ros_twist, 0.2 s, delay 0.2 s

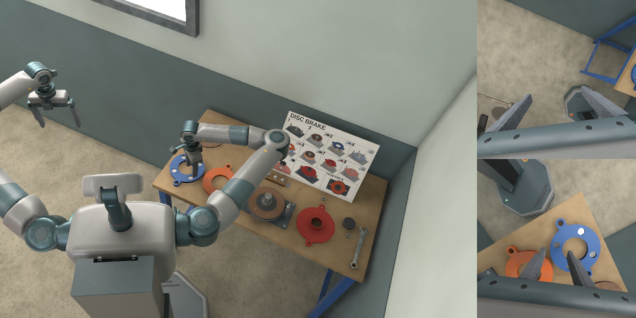R 490 -203 76, 0 0 -100, 92 38 0, 55. L 595 324 269, 0 0 -100, 0 -100 0, 128. Base. Camera -464 -218 1442, 59 -12 -80, -8 -99 8

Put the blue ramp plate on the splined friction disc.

right_twist: {linear: {x: 0.003, y: -0.001, z: -0.122}, angular: {x: 0.00, y: 0.00, z: 0.00}}
right_gripper: {position: 0.055}
left_twist: {linear: {x: 0.000, y: 0.000, z: 0.000}, angular: {x: 0.00, y: 0.00, z: 0.00}}
left_gripper: {position: 0.128}
cmd_vel: {linear: {x: 0.000, y: 0.000}, angular: {z: 0.00}}
